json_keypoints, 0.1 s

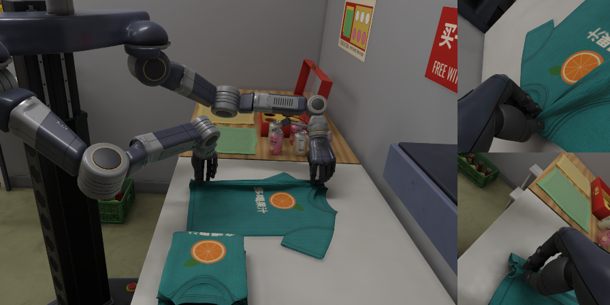R 222 280 848, -1 0 -100, -70 72 0, 0, tips 15 35 125, 22 49 125, 7 51 126, -13 47 121, -28 49 110. L 485 534 849, 2 3 -100, -70 72 0, 0, tips 15 -36 125, 21 -52 126, 2 -49 126, -12 -47 122, -28 -49 110. Base. Camera 958 -424 1420, -60 68 -42, 74 67 4
{"right": {"points": [222.2, 280.0, 967.6, 228.5, 272.3, 847.6, 214.6, 286.7, 847.6], "thumb": [15.2, 35.5, 124.9], "index": [22.0, 49.3, 125.4], "middle": [7.3, 50.8, 126.3], "ring": [-12.6, 47.2, 121.3], "little": [-27.8, 48.6, 109.5]}, "left": {"points": [481.9, 531.1, 968.6, 477.9, 541.5, 848.7, 491.9, 527.2, 848.6], "thumb": [15.2, -36.1, 125.2], "index": [21.0, -52.3, 126.2], "middle": [1.6, -49.4, 125.9], "ring": [-12.4, -46.7, 122.0], "little": [-28.0, -49.2, 109.5]}, "base": [0.0, 0.0, 0.000]}

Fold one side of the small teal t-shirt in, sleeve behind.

{"right": {"points": [226.2, 275.6, 982.0, 232.3, 267.6, 862.0, 218.4, 282.0, 862.0], "thumb": [20.3, 76.7, 102.2], "index": [17.8, 26.4, 113.4], "middle": [4.7, 37.1, 118.7], "ring": [-12.5, 47.6, 121.1]}, "left": {"points": [486.3, 527.6, 982.4, 482.3, 537.8, 862.4, 496.2, 523.5, 862.4], "thumb": [20.5, -79.0, 101.6], "index": [18.5, -25.9, 112.8], "middle": [5.6, -36.9, 118.5], "ring": [-12.4, -46.5, 121.9], "little": [-27.1, -50.0, 109.5]}, "base": [-0.1, -0.1, 0.000]}
